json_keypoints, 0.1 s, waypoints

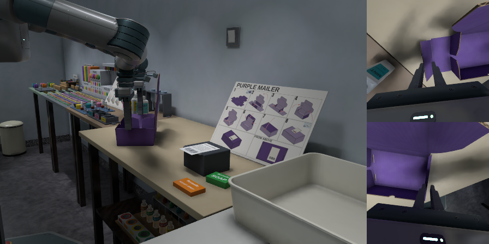R 486 -62 89, 2 1 -100, -28 -96 -2, 16. L 599 272 78, -2 -7 -100, -27 -96 7, 26. Base. Camera 312 -1297 386, 31 92 -22, 95 -32 0
{"right": {"points": [483.8, -63.0, 208.8, 490.9, -44.5, 89.1, 480.8, -78.8, 88.5]}, "left": {"points": [601.2, 280.6, 197.8, 592.8, 250.4, 79.7, 605.1, 294.5, 76.5]}, "base": [0.0, 0.0, 0.000]}

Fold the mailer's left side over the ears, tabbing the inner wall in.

{"right": {"points": [482.7, -64.8, 193.6, 488.4, -47.5, 73.7, 478.5, -81.6, 73.5]}, "left": {"points": [595.1, 256.5, 207.6, 585.7, 225.2, 90.1, 598.0, 267.3, 86.1]}, "base": [0.0, 0.1, 0.000]}
